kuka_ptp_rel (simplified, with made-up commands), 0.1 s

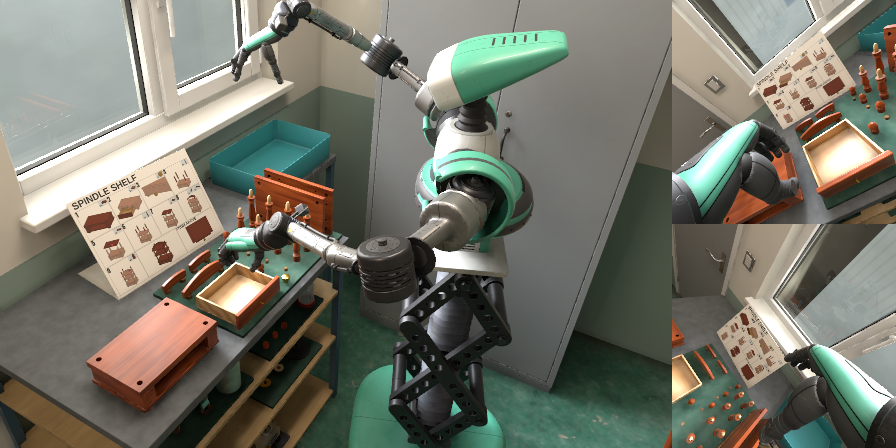R joints 113 37 -74 79 -103 94 -140, 556 -169 570, 0 0 -100, 100 0 0, 96, tips 15 -12 123, 21 106 124, 4 106 125, -13 107 122, -28 104 102. L joints 100 65 -115 115 47 -34 55, 516 183 234, 19 -10 -98, -91 35 -21, 39, tips 15 -19 125, 21 -73 126, 4 -73 125, -12 -74 122, -27 -77 109. Torso joints 365. Base. Camera 163 1240 1112, 10 -82 -57, -99 -14 3

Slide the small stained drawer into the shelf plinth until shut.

L: PTP_REL {A1 -4.48, A2 -1.60, A3 1.45, A4 -1.12, A5 -6.93, A6 1.93, A7 3.14}
L: GRIP(35.3)
L: SET_thumb({thumb_x 0.0, thumb_y 3.4, thumb_z 1.0})
L: SET_index({index_x 0.0, index_y -2.9, index_z 1.0})
L: SET_middle({middle_x 0.0, middle_y -0.9, middle_z 1.0})
